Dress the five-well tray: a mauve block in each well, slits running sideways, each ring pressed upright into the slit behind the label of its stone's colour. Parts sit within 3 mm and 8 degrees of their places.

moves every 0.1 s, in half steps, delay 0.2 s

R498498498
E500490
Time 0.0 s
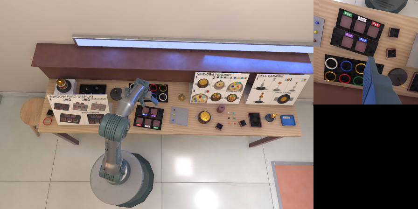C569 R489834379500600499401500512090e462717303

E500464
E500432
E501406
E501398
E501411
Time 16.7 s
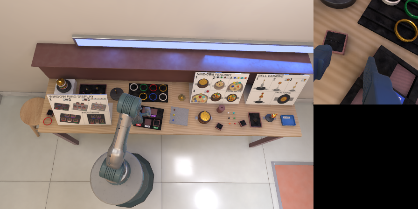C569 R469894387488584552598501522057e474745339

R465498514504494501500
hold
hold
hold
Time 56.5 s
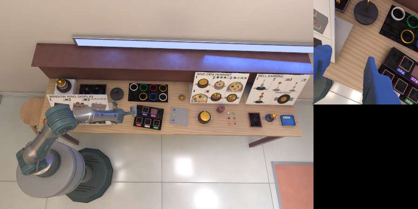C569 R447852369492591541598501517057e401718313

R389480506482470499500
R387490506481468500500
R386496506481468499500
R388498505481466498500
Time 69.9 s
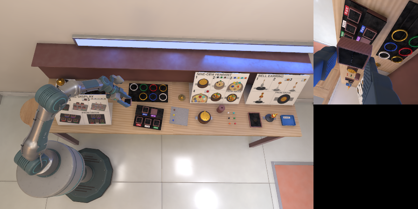C569 R467846390560580493503506600049e386725339

R572580501500506504500
R572580502502506504500
R572580503504506502500
R574578504506506502500
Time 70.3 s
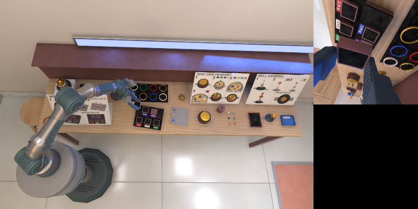C569 R484864390555583489509507599049e400742344

R575578504508504501500
R573578503508504499500
R561566503508502497500
R545550502508502497500
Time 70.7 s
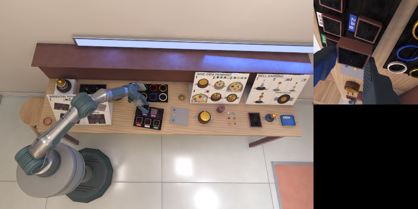C569 R500882391552585489514504599049e411763346

R524524501
hold
hold
R496498499
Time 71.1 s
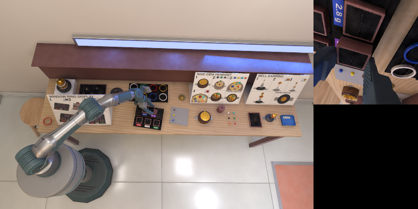C569 R509891391553584492515500599049e417779345

hold
R506504497
R514506496
R517510493
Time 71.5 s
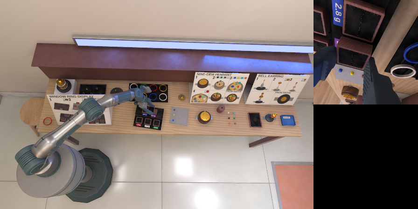C569 R509891391553584492515500599049e417779345

R515508496
R515510494
R515508496502498498500
R509508494
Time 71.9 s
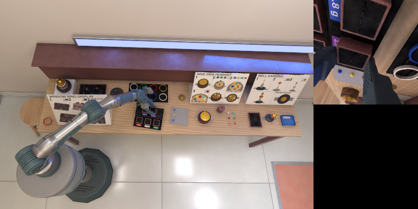C569 R513894391553584492515500599049e418784344

R502506498
R498506498
R496508499
R498510498
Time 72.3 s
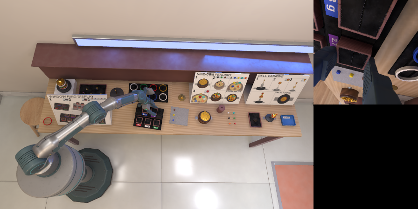C569 R515896390554584492515500599049e419788344

R498512498
hold
hold
R498496498
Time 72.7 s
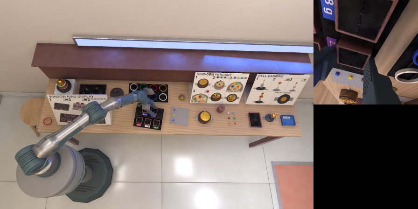C569 R514897390554584493514499599049e419789344

hold
hold
hold
hold
hold
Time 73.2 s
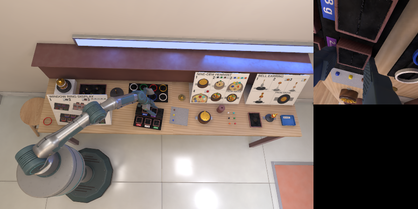C569 R515897390554584493514499599049e419789344

hold
hold
R497496496500500500510
R498496498500500500504
hold
R495496497
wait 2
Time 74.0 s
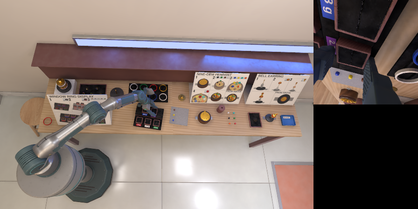C569 R515897391554584493514500599053e419789344

R498496498
hold
R498494498
R496486499
R494476499
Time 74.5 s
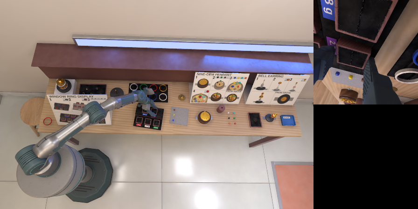C569 R514897390554584493514500599053e419789344

R490464502
R484450502500502500471
R469436507504508501500
R452424514510512502500
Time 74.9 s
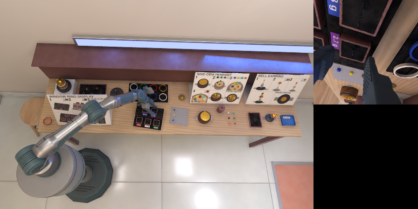C569 R513892391554584493514499599053e419785344

R434418518515518503500
R424414519515522505500
R421414520518522505500
R421416521518522504500
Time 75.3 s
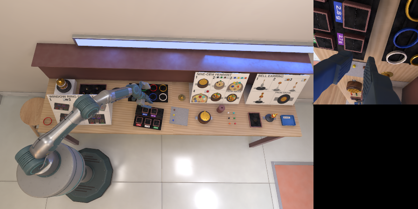C569 R503877394552585494525492597024e414767345

R418420522519522505500
R412428524520522506500
R403440528519522506500
R397452528516520507500
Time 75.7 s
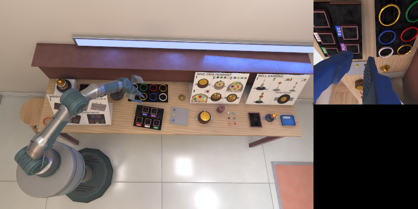C569 R486860400549587499540479589024e404747344

R392468531516520509500
R389480532514518509500
R386492532513516510500
R386496531514516509500
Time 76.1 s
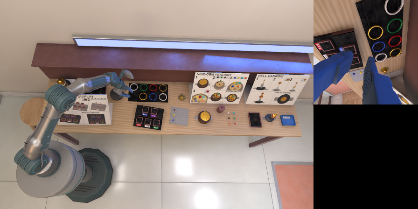C569 R465851406545589503553470579024e392734344

R386500531512516510500
R386500533511516508500
R387500534512514508500
R387506532512514511500
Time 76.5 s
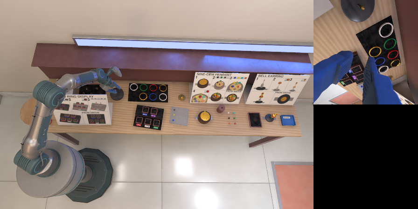C569 R441851413540591507564467569024e381728346

R390520529511518512500
R397534528509520512500
R402550526507520510500
R410564524505522511500
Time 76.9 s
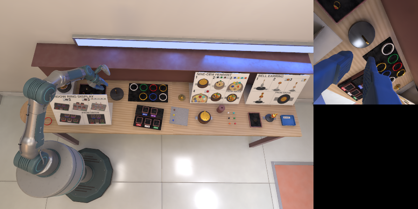C569 R418854421535593510574466558024e371727349

R419576521505522510500
R428586517503522511500
R433588518504524511500
R435588517503524508500
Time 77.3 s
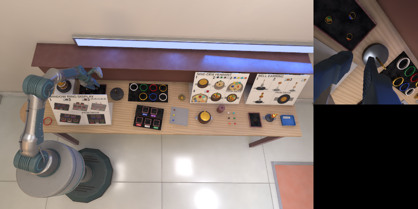C569 R399869426530595508585470543024e364734358

R433588516504524506500
R435586516504522506500
R446572513505518506500
R461554509505514505500
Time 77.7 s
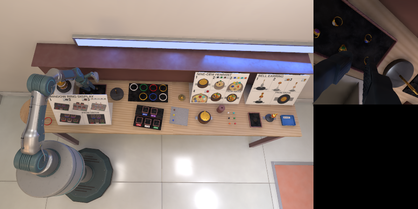C569 R385889430526596504593474526024e358749368

R479526504503508503500
R494506499
hold
hold
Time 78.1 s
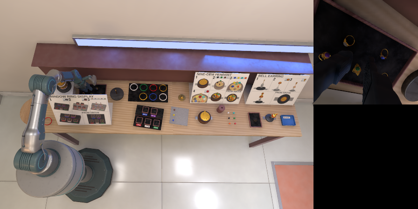C569 R378899432524597504595476517024e355759372

hold
hold
R498496498
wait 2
R501498496
R506502491
R509506485500498500500
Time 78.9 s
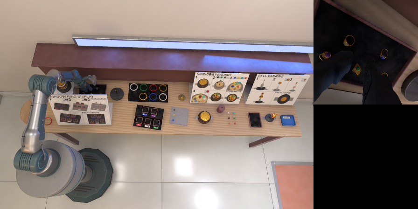C569 R378898432524597504595476518024e354758372

R512512480500496500500
R512516480500496500500
R509518485
R504518493
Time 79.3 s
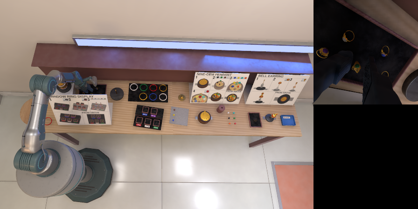C569 R380900430524597504595476519024e356759372

R500516498
R498514498
R498508498
R500504500
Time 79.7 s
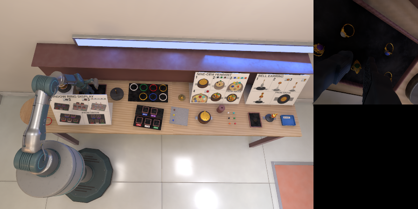C569 R381904428524597505595476520024e357761373

R500502500
hold
hold
R498498498501498496497
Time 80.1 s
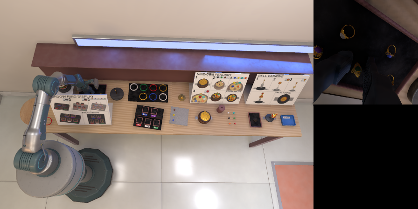C569 R381906428524597505595476520023e357763373

R498498498503498495500
hold
R500496498500500498500
hold
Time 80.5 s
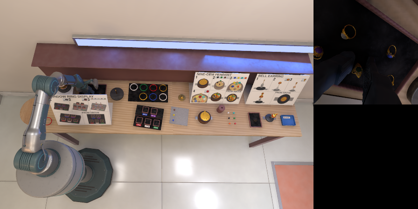C569 R381906428526596506594474521020e356763374

hold
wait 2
R500498498501500496497
R500498498502500492500
hold
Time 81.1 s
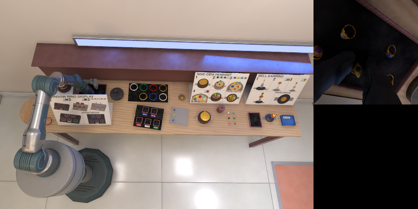C569 R381906428526596506594473520020e356763374

hold
hold
hold
hold
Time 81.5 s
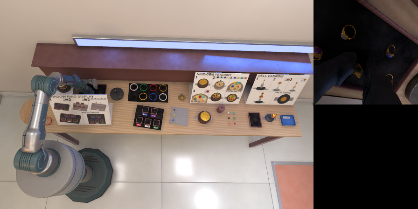C569 R381906428529595506593470520017e355763374

hold
R500498498501500496497
R500500498501500494500
hold
